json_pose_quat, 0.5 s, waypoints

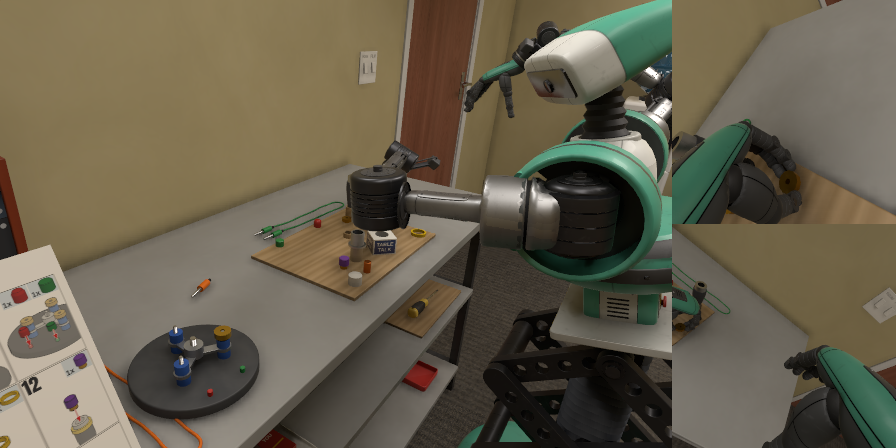R 395 -376 300, 0 0 -100, 100 0 0, 96, tips 15 -12 123, 21 106 124, 4 106 125, -13 107 122, -28 104 102. L 559 -130 25, 0 -1 -100, -81 58 0, 20, tips 15 -26 125, 24 -61 125, 7 -62 125, -10 -40 66, -22 -39 60. Base. Camera 21 890 496, 51 -76 -40, -82 -57 4
{"right": {"position": [0.395, -0.376, 0.300], "rotation": [0.000, -0.707, -0.707, 0.000], "gripper": 0.096, "thumb": [0.015, -0.012, 0.123], "index": [0.021, 0.106, 0.124], "middle": [0.004, 0.106, 0.125], "ring": [-0.013, 0.107, 0.122], "little": [-0.028, 0.104, 0.102]}, "left": {"position": [0.559, -0.130, 0.025], "rotation": [0.004, 0.457, -0.889, 0.003], "gripper": 0.020, "thumb": [0.015, -0.026, 0.125], "index": [0.024, -0.061, 0.125], "middle": [0.007, -0.062, 0.125], "ring": [-0.010, -0.040, 0.066], "little": [-0.022, -0.039, 0.060]}, "base": [0.000, 0.000, 0.000]}

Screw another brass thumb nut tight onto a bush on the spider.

{"right": {"position": [0.396, -0.377, 0.300]}, "left": {"position": [0.558, -0.126, 0.048], "rotation": [0.004, 0.454, -0.891, 0.003], "gripper": 0.004, "thumb": [0.016, -0.036, 0.123], "index": [0.023, -0.055, 0.124], "middle": [0.006, -0.058, 0.123], "ring": [-0.010, -0.040, 0.060], "little": [-0.020, -0.040, 0.055]}}
